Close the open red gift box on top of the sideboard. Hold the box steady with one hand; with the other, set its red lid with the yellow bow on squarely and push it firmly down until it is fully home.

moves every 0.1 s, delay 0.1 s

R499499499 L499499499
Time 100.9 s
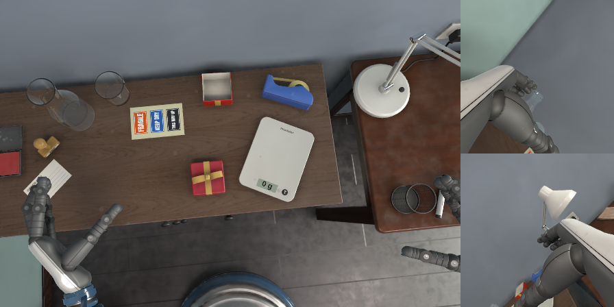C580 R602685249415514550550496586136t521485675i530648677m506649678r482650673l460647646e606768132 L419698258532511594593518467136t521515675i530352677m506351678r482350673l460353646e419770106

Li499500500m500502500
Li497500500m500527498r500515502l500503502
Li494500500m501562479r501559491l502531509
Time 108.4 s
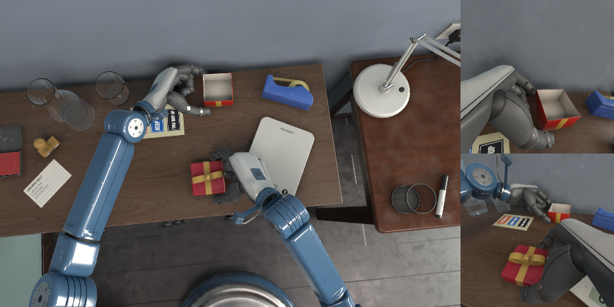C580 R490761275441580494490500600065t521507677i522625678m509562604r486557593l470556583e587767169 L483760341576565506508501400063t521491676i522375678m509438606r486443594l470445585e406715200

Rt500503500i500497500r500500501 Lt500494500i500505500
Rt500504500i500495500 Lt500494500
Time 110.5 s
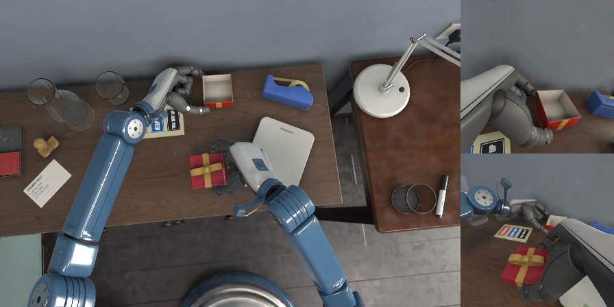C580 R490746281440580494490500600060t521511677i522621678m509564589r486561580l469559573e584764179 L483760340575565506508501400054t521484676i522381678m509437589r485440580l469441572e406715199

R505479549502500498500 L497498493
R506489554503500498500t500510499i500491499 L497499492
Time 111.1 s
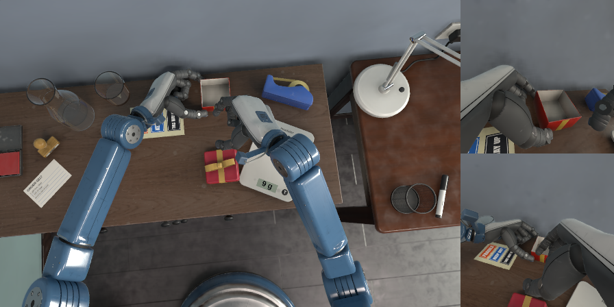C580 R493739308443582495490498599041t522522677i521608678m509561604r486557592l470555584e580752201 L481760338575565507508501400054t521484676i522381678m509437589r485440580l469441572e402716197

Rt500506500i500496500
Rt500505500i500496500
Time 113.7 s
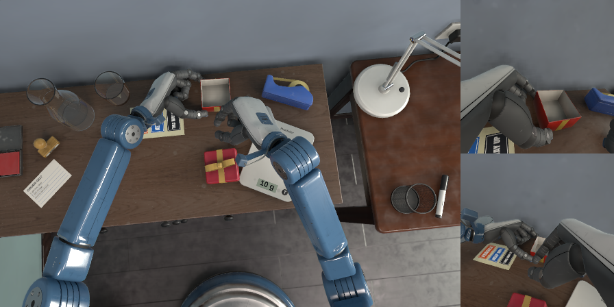C580 R493739307443582497491497600003t521548677i522584678m509562605r486557593l470555584e580753200 L481760337576565506508501400054t521484676i522381678m509437589r485440580l469441572e402717197

R504500487499499500500t500489500i499511500
R506501485t500489500i500511500
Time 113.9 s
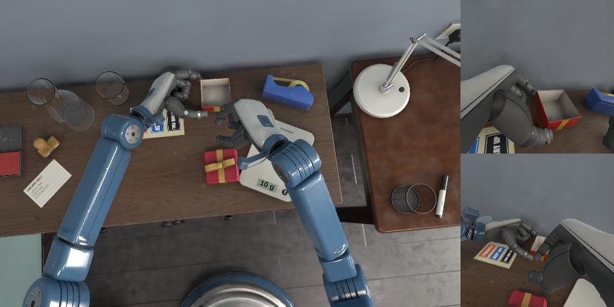C580 R494739305443582497491497600014t521541677i522592678m509562605r486557593l470555584e581753199 L481760337576565506508501400054t521484676i522381678m509437589r485440580l469441572e402717197

R507502481t500489500i500511500
R508503478499500500500t500489500i500511500
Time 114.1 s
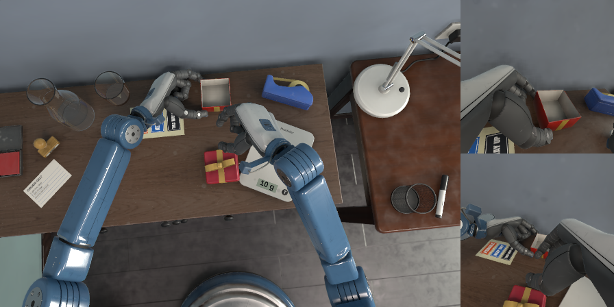C580 R495739302443582496490498600025t521534677i522599678m509562605r486557593l470555584e582754198 L481760337576565506508501400054t521484676i522381678m509437589r485440580l469441572e402717197

R508503476498500499500t500489500i499510500
R509505476498499499500t500489500i499510500
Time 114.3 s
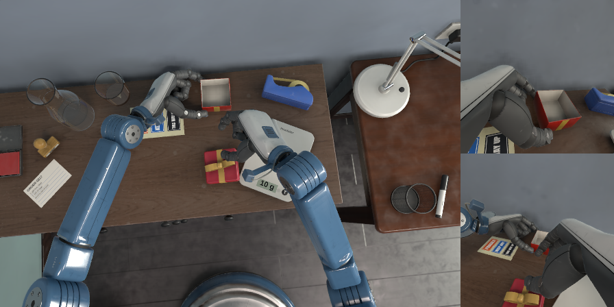C580 R497740298443582496491498600035t521527677i522606678m509562605r486557593l470555584e584756195 L481760337576565506508501400054t521484676i522381678m509437589r485440580l469441572e402717197

R508507478t500489500i500510500
R508509481t500489500i500511500
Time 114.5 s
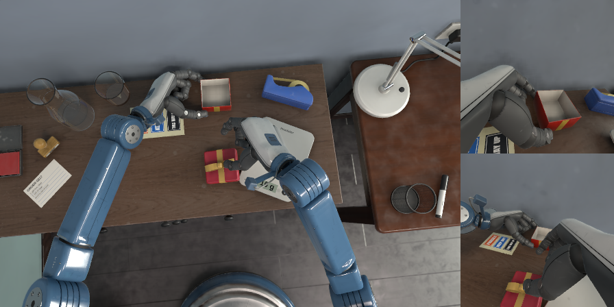C580 R499741293444583495490499600046t521520677i521613678m509562605r486557593l470555584e586757192 L481760337576565506508501400054t521484676i522381678m509437589r485440580l469441572e402717197

R506509484499499500500t500489500i500511500
R505509487t500489500i500511500
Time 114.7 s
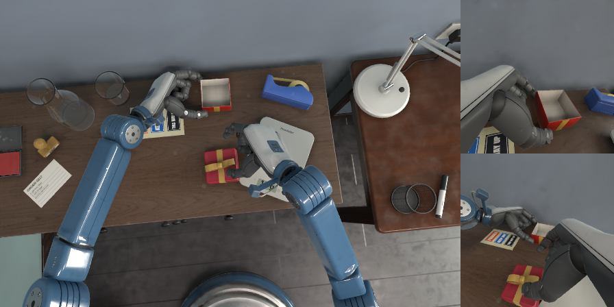C580 R500743290444583495490499600057t521513677i521620679m509562605r486557593l470555584e588759188 L481760337576565506508501400054t521484676i522381678m509437589r485440580l469441572e402717197

R504509489t500489500i500510500
R503509491499500500500t500491500i500508500
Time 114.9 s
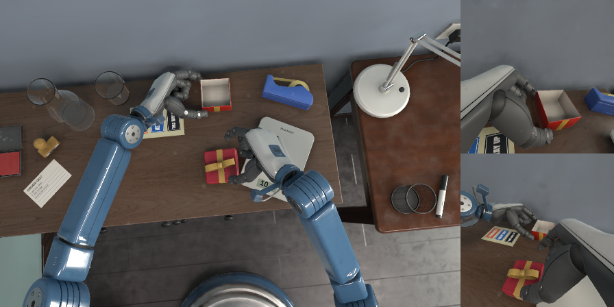C580 R501745287444582494490500599067t521506677i521628679m509562605r486557593l470555584e590760185 L481760337576565506508501400054t521484676i522381678m509437589r485440580l469441572e402716197

R502508493
R501507494
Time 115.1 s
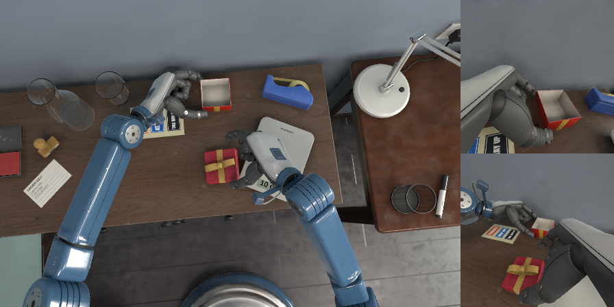C580 R502747286444582494490501599076t521500677i521633679m509562605r486557593l470555584e591761183 L481760337576565506508501400054t521484676i522381678m509437589r485440580l469441572e402716197

R501504496
R501502497
